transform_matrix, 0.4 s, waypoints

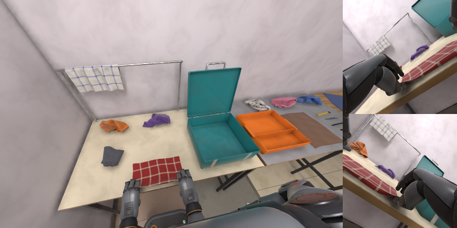R 303 -91 32, 67 1 -74, 74 1 67, 18, tips 16 30 123, 25 64 125, 6 64 125, -14 64 121. L 301 127 32, 67 2 -74, -74 -1 -67, 18, tips 17 -29 124, 25 -64 125, 6 -64 125, -14 -64 121. Base. Head -10 45. Camera 130 -14 682, 70 -12 -71, -17 -98 0
right matrix: -0.012 0.740 0.673 0.303 1.000 0.006 0.010 -0.091 0.004 0.673 -0.740 0.032; gripper: 0.018; thumb: 0.016 0.030 0.123; index: 0.025 0.064 0.125; middle: 0.006 0.064 0.125; ring: -0.014 0.064 0.121
left matrix: 0.020 -0.742 0.671 0.301 -1.000 -0.012 0.017 0.127 -0.005 -0.671 -0.742 0.032; gripper: 0.018; thumb: 0.017 -0.029 0.124; index: 0.025 -0.064 0.125; middle: 0.006 -0.064 0.125; ring: -0.014 -0.064 0.121
base: 0.000 0.000 0.000
head: -0.174 0.786

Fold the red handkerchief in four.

right matrix: -0.012 0.740 0.673 0.289 1.000 0.006 0.011 -0.091 0.004 0.673 -0.740 0.033; thumb: 0.017 0.029 0.123; ring: -0.014 0.064 0.120
left matrix: 0.021 -0.744 0.668 0.288 -1.000 -0.013 0.017 0.126 -0.004 -0.669 -0.744 0.033
